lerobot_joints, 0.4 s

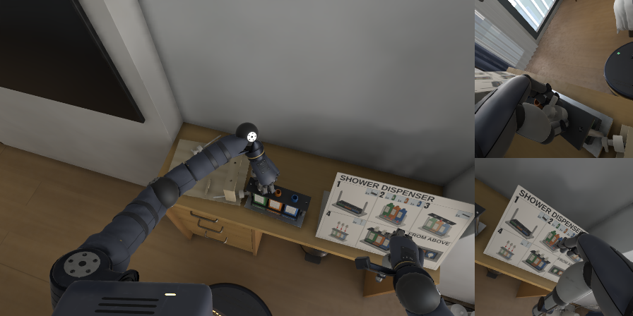R joints 81 92 -86 133 -121 60 -130, 430 -350 1143, 0 0 -100, 100 0 0, 96, tips 15 -12 123, 21 106 124, 4 106 125, -13 107 122, -28 104 102. L joints 52 10 -46 56 -103 94 91, 545 40 978, -1 0 -100, 51 86 0, 19, tips 22 -28 124, 25 -62 125, 4 -62 125, -10 -43 56, -22 -42 51. Torso joints 862. Base. Camera 157 -108 1995, 40 24 -89, 42 -90 -6
{"right_j1.pos": 80.9, "right_j2.pos": 91.5, "right_j3.pos": -86.4, "right_j4.pos": 133.1, "right_j5.pos": -121.2, "right_j6.pos": 59.6, "right_j7.pos": -129.7, "right_grip.pos": 100, "right_thumb_x.pos": 15.0, "right_thumb_y.pos": -12.0, "right_thumb_z.pos": 123.1, "right_index_x.pos": 21.1, "right_index_y.pos": 105.7, "right_index_z.pos": 124.2, "right_middle_x.pos": 4.0, "right_middle_y.pos": 106.3, "right_middle_z.pos": 125.3, "right_ring_x.pos": -12.5, "right_ring_y.pos": 106.7, "right_ring_z.pos": 121.6, "right_little_x.pos": -28.1, "right_little_y.pos": 104.4, "right_little_z.pos": 102.2, "left_j1.pos": 51.8, "left_j2.pos": 9.5, "left_j3.pos": -45.6, "left_j4.pos": 56.3, "left_j5.pos": -103.3, "left_j6.pos": 93.5, "left_j7.pos": 91.2, "left_grip.pos": 20, "left_thumb_x.pos": 22.0, "left_thumb_y.pos": -27.7, "left_thumb_z.pos": 123.9, "left_index_x.pos": 25.5, "left_index_y.pos": -62.2, "left_index_z.pos": 125.2, "left_middle_x.pos": 4.3, "left_middle_y.pos": -62.2, "left_middle_z.pos": 124.8, "left_ring_x.pos": -9.8, "left_ring_y.pos": -43.3, "left_ring_z.pos": 55.5, "left_little_x.pos": -22.0, "left_little_y.pos": -41.7, "left_little_z.pos": 50.7, "t1.pos": 861.7, "forward.pos": 0.0, "left.pos": 0.0, "turn_left.pos": 0.0}

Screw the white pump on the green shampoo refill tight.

{"right_j1.pos": 80.9, "right_j2.pos": 91.5, "right_j3.pos": -86.4, "right_j4.pos": 133.1, "right_j5.pos": -121.3, "right_j6.pos": 59.6, "right_j7.pos": -129.7, "right_grip.pos": 100, "right_thumb_x.pos": 14.9, "right_thumb_y.pos": -12.0, "right_thumb_z.pos": 123.1, "right_index_x.pos": 21.1, "right_index_y.pos": 105.6, "right_index_z.pos": 124.3, "right_middle_x.pos": 3.9, "right_middle_y.pos": 106.3, "right_middle_z.pos": 125.3, "right_ring_x.pos": -12.6, "right_ring_y.pos": 106.7, "right_ring_z.pos": 121.6, "right_little_x.pos": -28.2, "right_little_y.pos": 104.3, "right_little_z.pos": 102.2, "left_j1.pos": 51.8, "left_j2.pos": 9.6, "left_j3.pos": -45.6, "left_j4.pos": 56.4, "left_j5.pos": -103.4, "left_j6.pos": 93.6, "left_j7.pos": 91.3, "left_grip.pos": 24, "left_thumb_x.pos": 22.5, "left_thumb_y.pos": -25.5, "left_thumb_z.pos": 124.1, "left_index_x.pos": 25.6, "left_index_y.pos": -65.1, "left_index_z.pos": 125.3, "left_middle_x.pos": 4.4, "left_middle_y.pos": -64.2, "left_middle_z.pos": 125.1, "left_ring_x.pos": -9.9, "left_ring_y.pos": -43.5, "left_ring_z.pos": 55.4, "left_little_x.pos": -21.7, "left_little_y.pos": -41.7, "left_little_z.pos": 50.7, "t1.pos": 861.8, "forward.pos": 0.1, "left.pos": 0.0, "turn_left.pos": 0.0}
